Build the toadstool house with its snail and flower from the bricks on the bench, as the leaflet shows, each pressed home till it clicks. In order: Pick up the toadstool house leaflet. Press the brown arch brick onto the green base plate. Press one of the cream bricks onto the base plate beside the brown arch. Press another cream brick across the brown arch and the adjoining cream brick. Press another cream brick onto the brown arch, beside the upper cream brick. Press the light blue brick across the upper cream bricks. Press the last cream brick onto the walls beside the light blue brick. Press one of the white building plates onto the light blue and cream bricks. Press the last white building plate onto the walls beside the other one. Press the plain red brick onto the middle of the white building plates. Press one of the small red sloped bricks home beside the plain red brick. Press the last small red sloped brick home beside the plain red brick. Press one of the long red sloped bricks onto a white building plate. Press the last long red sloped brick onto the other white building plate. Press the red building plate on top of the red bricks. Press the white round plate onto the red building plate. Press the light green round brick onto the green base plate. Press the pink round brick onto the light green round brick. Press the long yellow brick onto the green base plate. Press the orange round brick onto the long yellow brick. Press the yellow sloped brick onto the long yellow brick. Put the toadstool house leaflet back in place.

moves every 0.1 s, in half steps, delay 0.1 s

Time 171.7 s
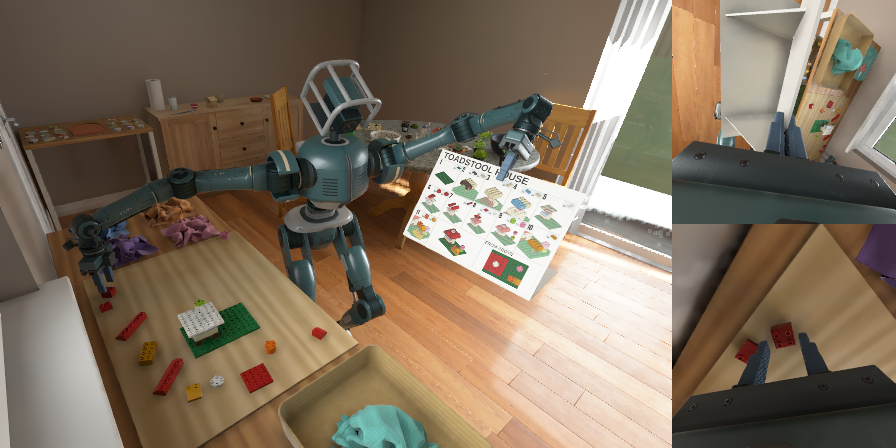C530 R324698478500600500494500600041e377629530 L619603492463587467435450443003e617588574

R500514500
R500508500
hold
R500502500
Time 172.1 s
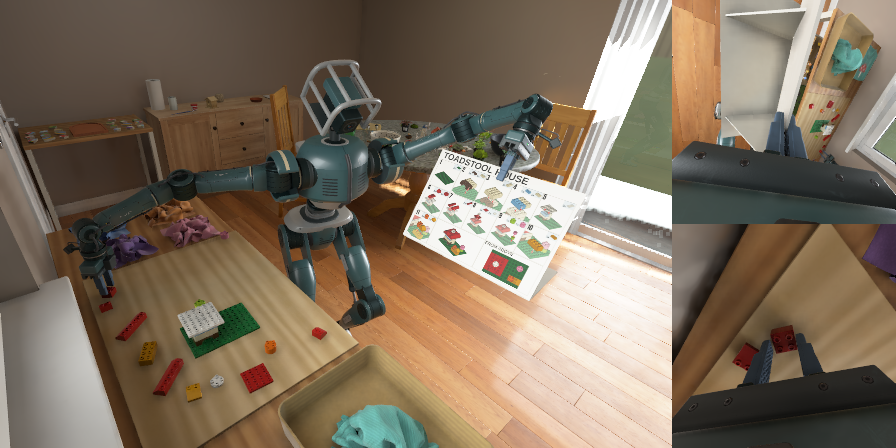C530 R324701478500600500494500600033e377630529 L619603492463587467435450443003e617588574

R500500500500500500480
R500500500
hold
hold
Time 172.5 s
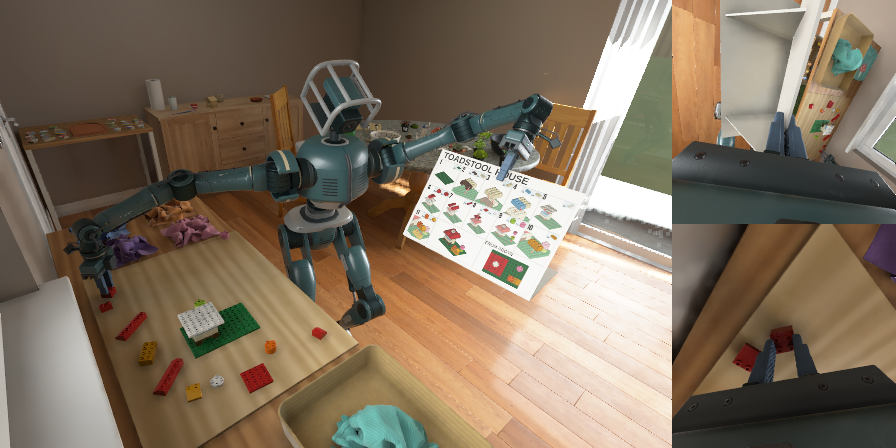C530 R324701478500600500494500600025e377630529 L619603492463587467435450443003e617588574

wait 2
R500480502
R504460498500498498500
R530444487500494498500e493490528
R561438471500488500500
